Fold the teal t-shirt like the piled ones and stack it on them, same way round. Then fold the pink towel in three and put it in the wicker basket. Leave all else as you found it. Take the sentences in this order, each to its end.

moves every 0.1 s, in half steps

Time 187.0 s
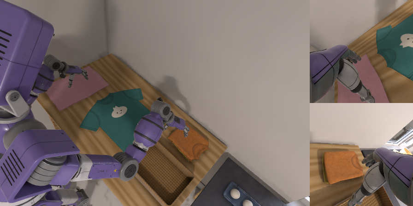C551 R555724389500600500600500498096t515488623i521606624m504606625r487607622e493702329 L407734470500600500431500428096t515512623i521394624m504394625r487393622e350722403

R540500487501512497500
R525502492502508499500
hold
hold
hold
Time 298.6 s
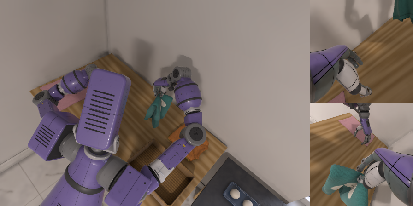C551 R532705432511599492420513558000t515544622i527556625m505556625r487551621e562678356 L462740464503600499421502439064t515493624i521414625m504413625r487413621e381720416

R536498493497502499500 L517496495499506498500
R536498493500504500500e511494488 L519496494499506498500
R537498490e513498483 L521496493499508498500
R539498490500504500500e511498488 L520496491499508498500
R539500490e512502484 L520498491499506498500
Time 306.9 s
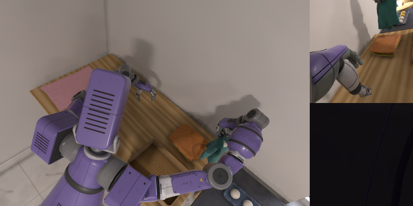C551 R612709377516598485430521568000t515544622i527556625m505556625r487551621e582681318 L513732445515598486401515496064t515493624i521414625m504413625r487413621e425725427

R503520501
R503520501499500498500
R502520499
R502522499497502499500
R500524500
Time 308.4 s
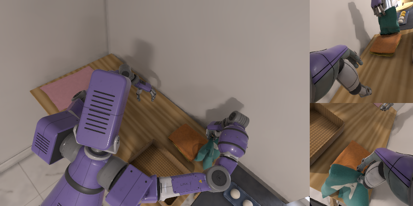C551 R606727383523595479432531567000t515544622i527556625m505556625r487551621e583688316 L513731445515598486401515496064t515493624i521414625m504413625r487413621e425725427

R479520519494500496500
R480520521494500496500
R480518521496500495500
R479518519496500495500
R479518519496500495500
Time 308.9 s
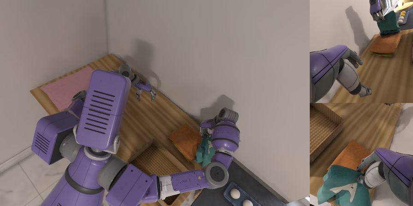C551 R600733389527593474434538565000t515544622i527556625m505556625r487551621e582690320 L513732445515598486401515496064t515493624i521414625m504413625r487413621e425725427

R481518519496500495500
R482516516496500495500
R482514516497500497500t505528485
R482514516497500497500
R482516516495500497500
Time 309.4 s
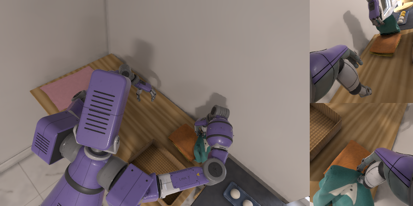C551 R596737393531590471436543564000t515544622i527556625m505556625r487551621e581691324 L513732445515598486401515496064t515493624i521414625m504413625r487413621e425725427

R484514516497500497500
R484512516496500495500r500499500
R486512515496500495500
R486512515497500497500
R485510513497500497500
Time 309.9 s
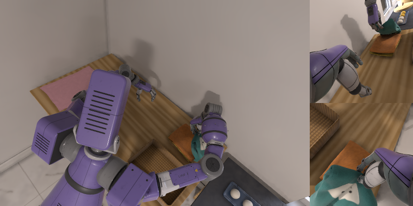C551 R592741397534588467437547562000t515544622i527556625m505556625r487550621e580692329 L513732445515598486401515496064t515493624i521414625m504413625r487413621e425725427

R487508511
R487508513497500499500
R487510513497500497500
R488510510
R492506507
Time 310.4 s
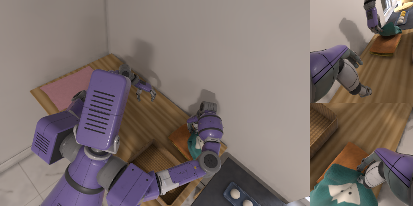C551 R588743400536587466438550561000t515544622i527556625m505556625r487550621e579693332 L513732445515598486401515496064t515493624i521414625m504413625r487413621e425725427

hold
hold
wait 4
R497504503497500499500
R492508507497500497500
R488510510497498497500
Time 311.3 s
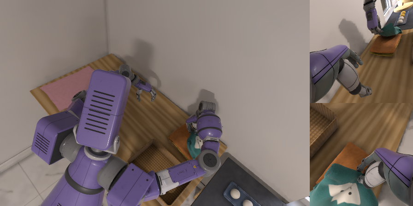C551 R588744401537586465439551561000t515544622i527556625m505556625r487550621e578693334 L513732445515598486401515496064t515493624i521414625m504413625r487413621e425725427

R488510510e494496514
R488512510497500499500
R489514512497500497500
R487516513
R485512513499500496500
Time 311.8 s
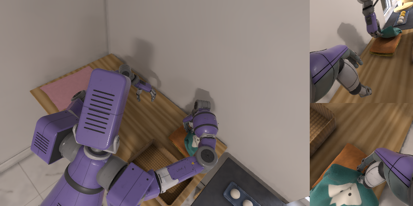C551 R584747404539584463440554559000t515544622i527556625m505556625r487550621e576693338 L513732445515598486401515496064t515493624i521414625m504413625r487413621e425725427

R485516513497500497500
R483518514497500497500
R483518514497500497500
R483516514497498497500
R486516515497498497500
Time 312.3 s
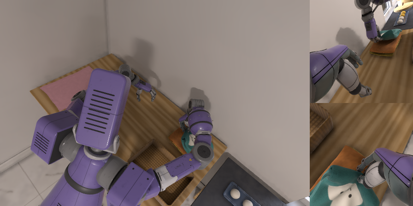C551 R580752408542582460441558557000t515544622i527556625m505556625r487550621e574695343 L513732445515598486401515496064t515493624i521414625m504413625r487413621e425725427

R486516515497500497500
R485516513
R485514513499500498500
R487514513499500496500
R487514513
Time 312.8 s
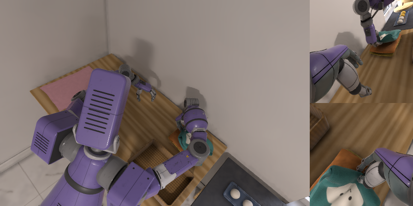C551 R577756411544580459443560556000t515544622i527556625m505556625r487550621e571697348 L513732445515598486401515496064t515493624i521414625m504413625r487413621e425725427

R488512510497500499500
R490510509
R490510509499500498500
R490510509499500498500
hold
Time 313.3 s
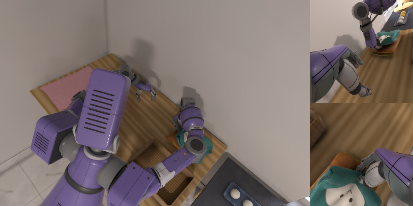C551 R574759414545579457444562555000t515544622i527556625m505556625r487550621e568699351 L513732445515598486401515496064t515493624i521414625m504413625r487413621e425725427

hold
hold
hold
R497502503497500497500
R494504506494500494500
R492502507494500494500
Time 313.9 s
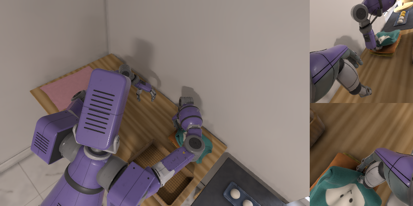C551 R573759415547577456445564553000t515544622i527556625m505556625r487550621e566699353 L513732445515598486401515496064t515493624i521414625m504413625r487413621e425725427

R490502507494500494500
R490504507493500492500
R490504509493500490500
R489506512491500490500
R489506512491500490500
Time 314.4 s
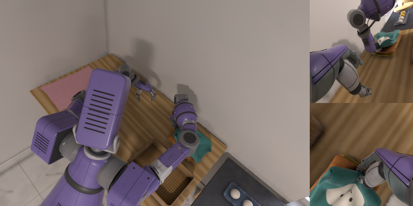C551 R571760417552569450450572548000t515544622i527556625m505556625r487550621e561699359 L513732445515598486401515496064t515493624i521414625m504413625r487413621e425725427

R487506511490500488500
R487504511490500488500
R488504510491500490500i493481492
R490506509491500490500
R490506509493500492500i496479491
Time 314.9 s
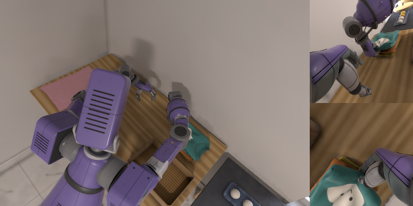C551 R568761419558559444458581542000t513544622i518558626m504556625r487550621e552700367 L513732445515598486401515496064t515493624i521414625m504413625r487413621e425725427

R490504509493498492500i501477490
R492502507494498494500
R492502507494500494500m500488495
hold
Rt505529484
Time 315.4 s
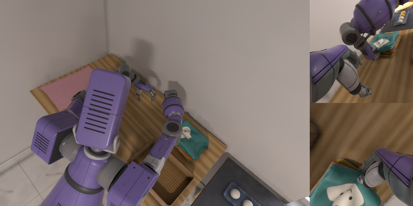C551 R566762421561553441463585537000t514544622i522557626m503555625r487550621e544702372 L513732445515598486401515496064t515493624i521414625m504413625r487413621e425725427

Ri497477489r500499500
hold
hold
Rt505528485i498478490 L490498501
Rt504518492i499484493m502493496r500503500 L480498502
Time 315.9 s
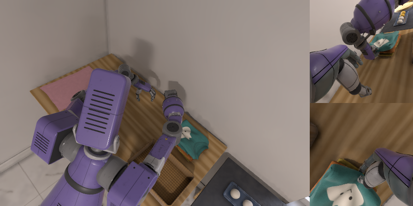C551 R566762421562553441462585537000t514544622i521557626m503555625r487549621e545702372 L512731446515598486401515496064t515493624i521414625m504413625r487413621e424725427

Rt502500500i499497498m501502499r500508500 L476498504
Rt501493502i499500499m501502500r500508500 L478498503498500501500
Rt501486502i499506499m500508500r500511500 L477498501498498501500
Rt501490502i500502500m500504500r500504500 L477498501
Rt500489501i500507500m500507500r500507500 L478498503
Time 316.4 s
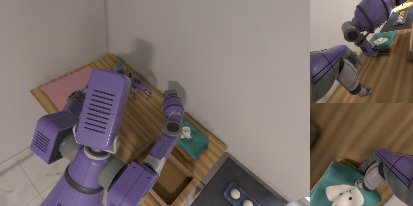C551 R566762421562553441462585537015t515531625i521562625m504562625r487561621e545702372 L506731446515598486401515495064t515493624i521414625m504413625r487413621e418725426

Rt500493500i500506500m500506500r500507500 L476498504
Rt500496500 L475498502500498500500
R496500501 L475498502
R483496514504500505500 L478498503
R473492526509500510500 L478498503498500501500
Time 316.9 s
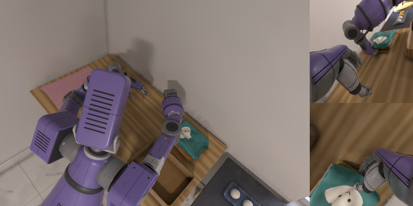C551 R563761423560556443460583539026t515526625i521567625m504568625r487568621e544702372 L499730447515598486401515494064t515493624i521414625m504413625r487413621e413725426

R471488526509500510500 L476498504
R475484521509500510500 L475498502
R479476513512500511500e519478494 L477498501500498500500
R483470507512500511500 L478498503
R485462500510500512500 L478498503
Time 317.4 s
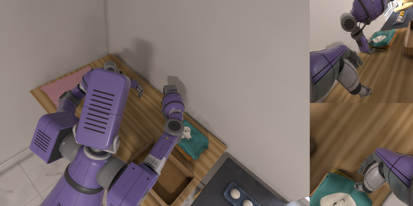C551 R557756428554567449453575547026t515526625i521567625m504568625r487568621e545697372 L493730448516598486401515493064t515493624i521414625m504413625r487413621e408725425

R485456499510500512500 L476500504
R486454496510500512500 L475498502499498503500
R489458493510502512500 L477496501
R493460492509502510500 L478498503
R497462490509502508500 L478498503
